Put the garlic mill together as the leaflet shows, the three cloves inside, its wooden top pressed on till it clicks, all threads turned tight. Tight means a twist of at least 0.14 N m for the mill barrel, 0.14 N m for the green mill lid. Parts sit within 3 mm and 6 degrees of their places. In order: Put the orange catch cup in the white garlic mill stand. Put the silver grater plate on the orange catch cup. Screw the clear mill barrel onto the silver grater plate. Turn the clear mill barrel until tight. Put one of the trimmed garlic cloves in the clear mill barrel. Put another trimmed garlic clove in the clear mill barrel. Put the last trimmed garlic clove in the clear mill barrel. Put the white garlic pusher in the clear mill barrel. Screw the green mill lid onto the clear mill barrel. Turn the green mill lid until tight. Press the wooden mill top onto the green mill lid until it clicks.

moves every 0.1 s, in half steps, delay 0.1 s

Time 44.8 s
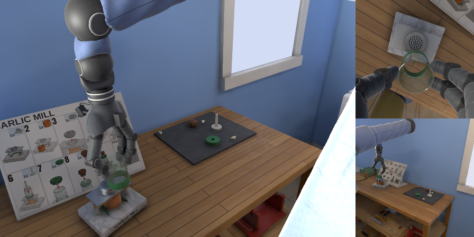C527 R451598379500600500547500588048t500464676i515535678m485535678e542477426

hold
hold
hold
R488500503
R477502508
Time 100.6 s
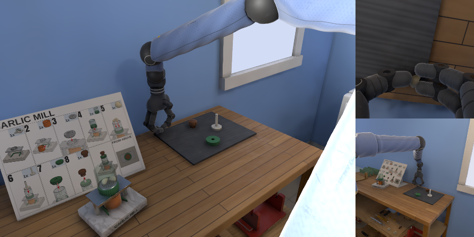C527 R471638492500600500424500435003t500485658i515509659m485512660e562508443

R504454470501502502500
R507444448499502504500
R506430424500504506500
R506422401500506506500e558448515
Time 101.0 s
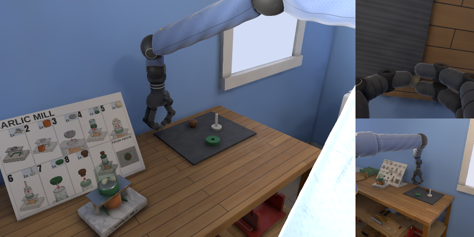C527 R472628485497600501423498436003t500485658i515509659m485512660e572500446

R501424390500510506500t500502500m500497499e551452511
R496430385497514505500i500499500e537466507
R487440383495520503500e517478502
R479446385495524503500t500503499i500498500m500496498e501484498
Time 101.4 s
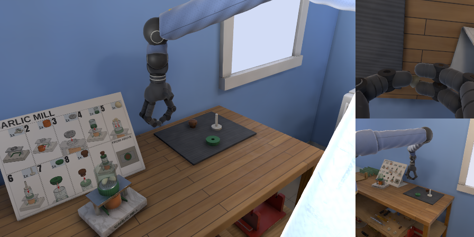C527 R472613462493600502418495443003t500485659i515509659m485512660e581490448

R473452383496528501500e481492493
R468458380496532499500e468496488
R461462380493536498500e454496483
R458466381495540497500e438472471
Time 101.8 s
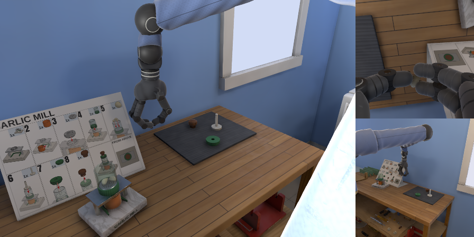C527 R465603435492600501406493466002t500485659i515507659m485512660e576487446

R456474381495542495500e428468463
R451478381495544495500e421482461
R448484384497548495500e415478453
R445490387497548495500e409484448
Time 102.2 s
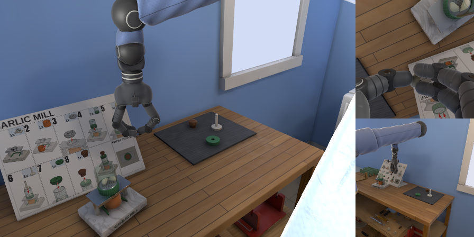C527 R457599414495600501400495494002t500485659i515507659m485512660e560480437

R447496396497546495500e414500451
R453500411498542494500e421488447
R463502431498532494500e436488453
R471502448499524496500e454504469
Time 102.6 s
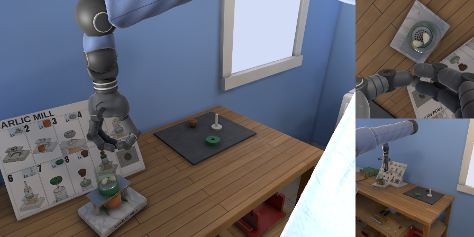C527 R445599392500600501404500528002t500485659i515507659m485512660e543477426

R484500471e478512487
R495498489e495504497
hold
Rt500501499i500501500
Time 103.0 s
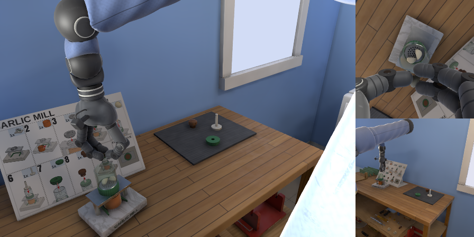C527 R443599389500600500406500534002t500485659i515507659m485512660e540478424

R501498496
R501502487500502500500
R500506477
R500512469
